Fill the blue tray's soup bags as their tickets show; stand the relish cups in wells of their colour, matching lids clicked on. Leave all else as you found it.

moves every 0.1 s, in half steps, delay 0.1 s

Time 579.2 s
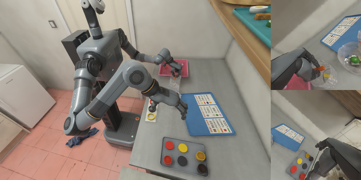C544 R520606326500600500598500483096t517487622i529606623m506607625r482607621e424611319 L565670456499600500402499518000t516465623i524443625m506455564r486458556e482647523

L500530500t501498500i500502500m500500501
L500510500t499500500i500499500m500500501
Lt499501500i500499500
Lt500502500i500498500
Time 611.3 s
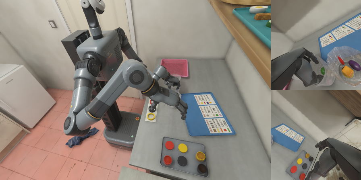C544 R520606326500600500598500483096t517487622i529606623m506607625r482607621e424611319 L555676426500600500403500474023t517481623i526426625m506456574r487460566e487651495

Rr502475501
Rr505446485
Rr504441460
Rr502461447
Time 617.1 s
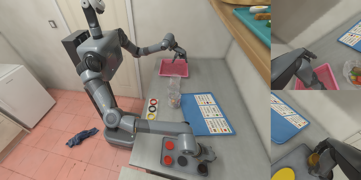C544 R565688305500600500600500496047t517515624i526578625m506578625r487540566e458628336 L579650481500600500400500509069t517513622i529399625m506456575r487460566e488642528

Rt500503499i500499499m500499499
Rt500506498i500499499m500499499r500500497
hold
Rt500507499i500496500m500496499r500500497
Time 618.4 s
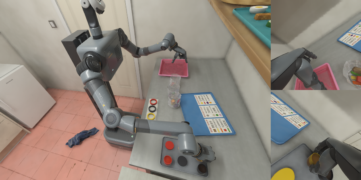C544 R565686305500600500600500496036t517520624i526572625m506572624r487541559e458627336 L579650481500600500400500509069t517513622i529399625m506456575r487460566e488642528

R477412524
R454428553500496500500 L498498500
R431464579500490500500
R418488595500490502500
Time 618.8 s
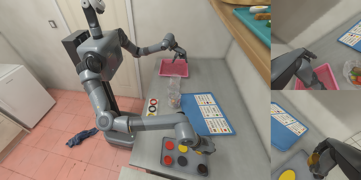C544 R560671311501600500600499496036t517520624i526572625m506572624r487541559e449627331 L579650481500600500400500509069t517513622i529399625m506456575r487460566e488642528

R416496599500490502500
R416502599502490502500
R418502599502490500500
R416502599502490500500
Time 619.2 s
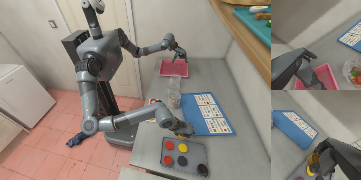C544 R542669332500600499600500504036t517520624i526572625m506572624r487541559e429631331 L578650481500600500400500509069t517513622i529399625m506456575r487460566e488642528

R416504599502490502500
R416510599500490502500
R418520597500490500500
R425530590502492500500
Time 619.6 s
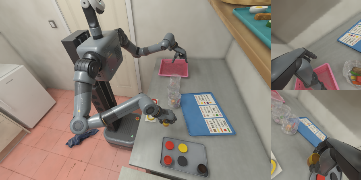C544 R524670353500600499599500511036t517520624i526572625m506572624r487541559e413633334 L578650481500600500400500509069t517513622i529399625m506456575r487460566e488642528

R436536578502494502500
R451534558502494502500
R467526539
R484514522500498500500
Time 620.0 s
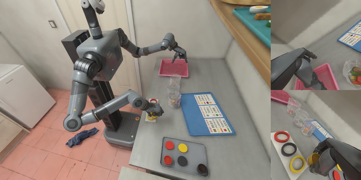C544 R511676369500600500599500516036t517520624i526572625m506572624r487541559e401635340 L578650481500600500400500509069t517513622i529399625m506456575r487460566e488642528

R495506507500498500500
hold
hold
hold
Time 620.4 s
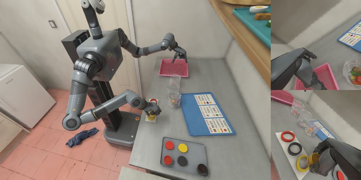C544 R508678373500600500598500518036t517520624i526572625m506572624r487541559e399635342 L578650481500600500400500509069t517513622i529399625m506456575r487460566e488642528

hold
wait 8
R492506511
R484512522
R484516522
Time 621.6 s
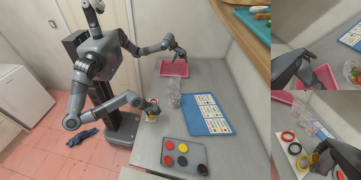C544 R507679374500600500598500518036t517520624i526572625m506572624r487541559e398636342 L579650481500600500400500509069t517513622i529399625m506456575r487460566e488642528

R489516516
R494512509
hold
hold
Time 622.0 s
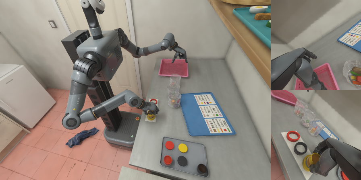C544 R505682377500600500598500518036t517520624i526572625m506572624r487541559e396637345 L578650481500600500400500509069t517513622i529399625m506456575r487460566e488642528

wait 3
R500502498
R500506498
R500508498
R500508500
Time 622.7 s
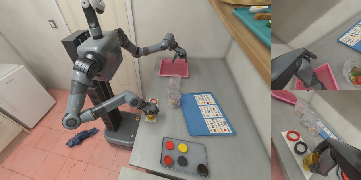C544 R505683377500600500598500518036t517520624i526572625m506572624r487541559e396637345 L578650481500600500400500509069t517513622i529399625m506456575r487460566e488642528

R500510500
R500510500
R498510500
R498508500
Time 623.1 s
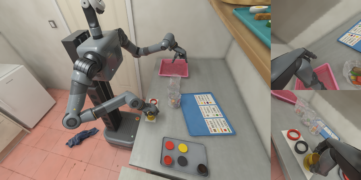C544 R505685377500600500598500518036t517520624i526572625m506572625r487541559e396637345 L578650481500600500400500509069t517513622i529399625m506456575r487460566e488642528

R500510500
R500510500
R500508500
R500508500
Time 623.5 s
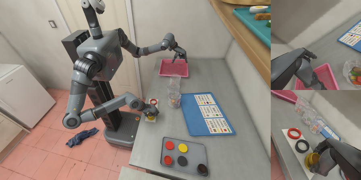C544 R505687377500600500598500518036t517520624i526572625m506572625r487541559e396637346 L578650481500600500400500509069t517513622i529399625m506456575r487460566e488642528

R500508500
R500498500
hold
hold
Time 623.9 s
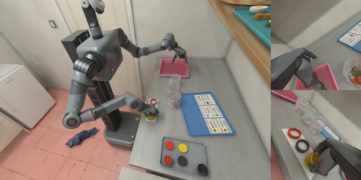C544 R505687377500600500598500518035t517520623i526572625m506572624r487541559e396637346 L578650481500600500400500509069t517513622i529399625m506456575r487460566e488642528

R500500500
hold
hold
hold
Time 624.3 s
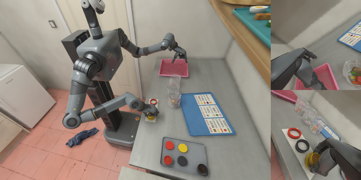C544 R505687377500600500598500518035t517520623i526572625m506572624r487541559e396637346 L578650481500600500400500509069t517513622i529399625m506456575r487460566e488642528

hold
Rt500504500i500497500m500498500r500501499
Rt500501500i500499500m500499500r500500499
Rt500499500i500501500m500501500r500499500
Rt500499500i500502500m500502500r500499501
Rt500498500i500502500m500502500
Rt500497500i500503500m500503500
Rt500496500i500505500m500504500r500500502
Rt500497500r500500505
Rr500499506
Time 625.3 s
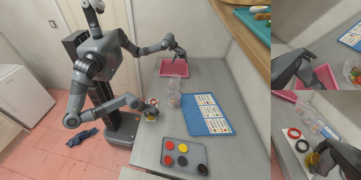C544 R505687377500600500598500518044t517516624i526577625m506576625r487541559e396637346 L578650481500600500400500509069t517513622i529399625m506456575r487460566e488642528

Rm500501500
Rr500500503
hold
hold
hold
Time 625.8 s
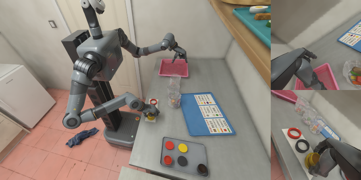C544 R505687377500600500598500518047t517515624i526579625m506578625r487540566e396637346 L578650481500600500400500509069t517513622i529399625m506456575r487460566e488642528

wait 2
R500474500
R501448494
R506438467500504500500
R514444433500506500500t500498500i500502500m500503500
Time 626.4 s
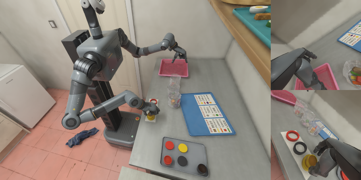C544 R505680376500600500598500517048t517515624i526579625m506578625r487540566e396636344 L578650481500600500400500509069t517513622i529399625m506456575r487460566e488642528

R520464406500508500500t500497500
R524488386500508502500
R527500379500510500500
R527500379500510500500
